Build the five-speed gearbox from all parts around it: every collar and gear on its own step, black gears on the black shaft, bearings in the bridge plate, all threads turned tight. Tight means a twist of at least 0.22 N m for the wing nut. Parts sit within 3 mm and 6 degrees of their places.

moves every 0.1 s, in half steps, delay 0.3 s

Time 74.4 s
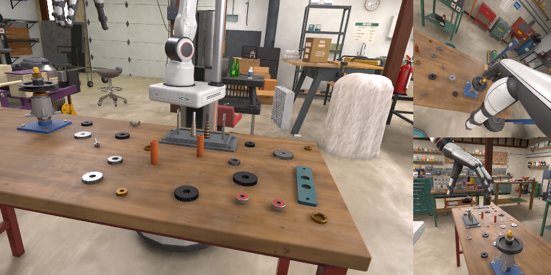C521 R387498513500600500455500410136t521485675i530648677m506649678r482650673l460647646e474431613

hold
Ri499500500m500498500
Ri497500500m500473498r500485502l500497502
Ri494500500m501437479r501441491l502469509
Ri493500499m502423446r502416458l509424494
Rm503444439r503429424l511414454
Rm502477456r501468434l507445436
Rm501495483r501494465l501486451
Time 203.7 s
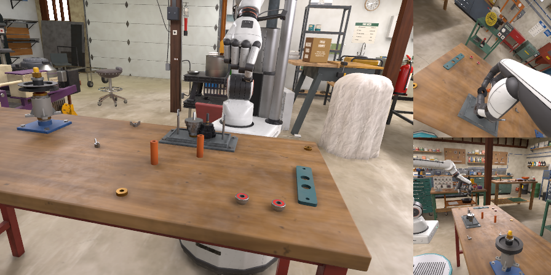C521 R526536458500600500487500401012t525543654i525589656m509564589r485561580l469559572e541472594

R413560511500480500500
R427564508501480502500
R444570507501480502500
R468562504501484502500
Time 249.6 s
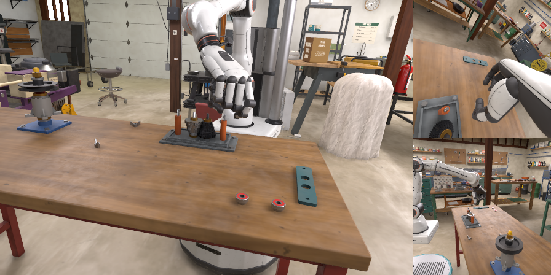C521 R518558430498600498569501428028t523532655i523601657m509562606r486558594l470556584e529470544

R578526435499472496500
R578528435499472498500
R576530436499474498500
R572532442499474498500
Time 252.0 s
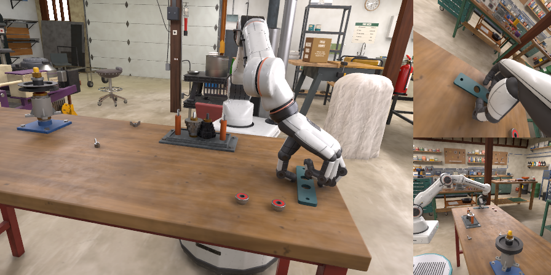C521 R563588396500600501596500473028t523532655i523601656m509562606r486558594l470556584e533497500

hold
Ri501495500
Rt499498500i500495500
Ri499500500
Rt500506497i501493497m500500498r500500498l500500499
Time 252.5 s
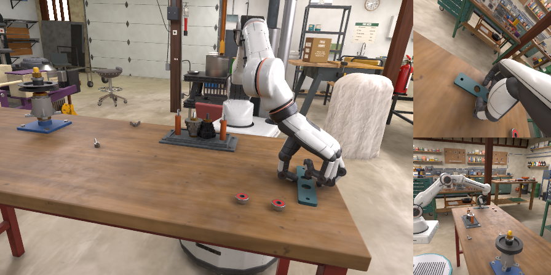C521 R563588396500600500596500473020t524538655i524597656m509562606r486558594l470556584e533497500

Rt502516494i503486494m500499495r500500496l500500496
Rt503521492i504480491r500500496l501500496
Rt502520493m500500495r500500496l501501496
Rt502522492i503480491m500500495r500500496l501501496
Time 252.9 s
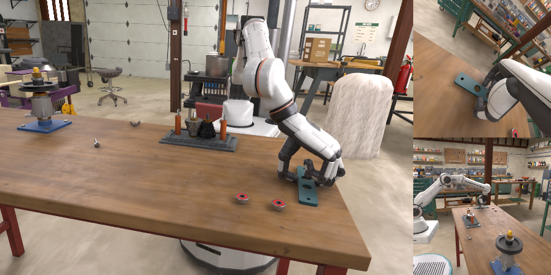C521 R563588396500600501596500473018t524538654i524594655m509562604r486558593l470556584e533497500

R499496503r500500496
R499496503m500500496r500501496l500501497
Rm500500496r499501496l500501497
R501496502
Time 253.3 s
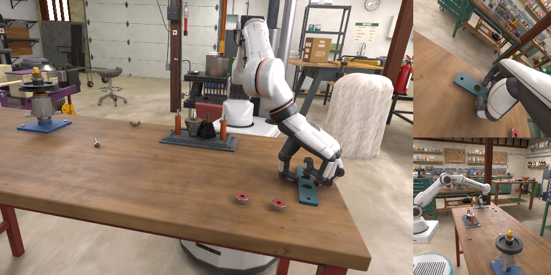C521 R563588396500600501596500473017t524539654i525594655m509561598r486557587l470557578e533497500

R501494502m500500496r499501496l500501497
hold
Rm500501497r500502498l500501498
hold
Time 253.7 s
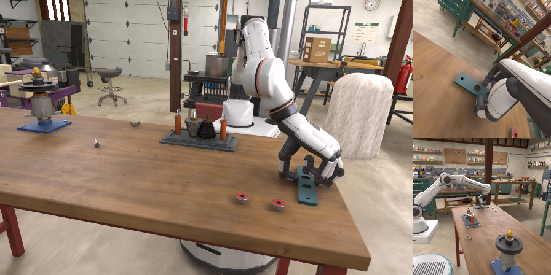C521 R563588396500600501596500473017t524539655i524594655m509561593r486558583l470558575e533497500

R499496503m500502498r500502499l500501499
hold
hold
R499496503
hold
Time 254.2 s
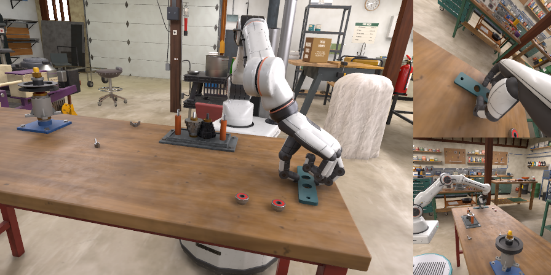C521 R563588396500600501596500473018t524539655i524594655m509564589r486561580l469560572e533497500

hold
hold
hold
R499494503
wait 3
R499492503
R499486503498502501500
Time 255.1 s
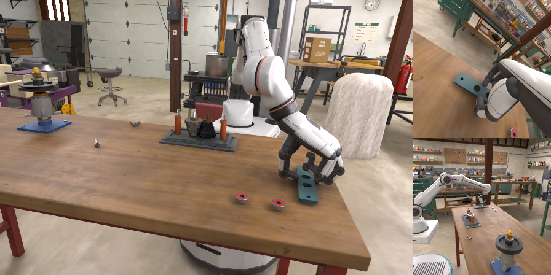C521 R563587396500600500596500473018t524539655i524594655m509564589r486561580l469560572e533497500

R495472506498510501500
R490460514500518500500
R473454527500526500500
R459450542500532500500
R450454554500534500500
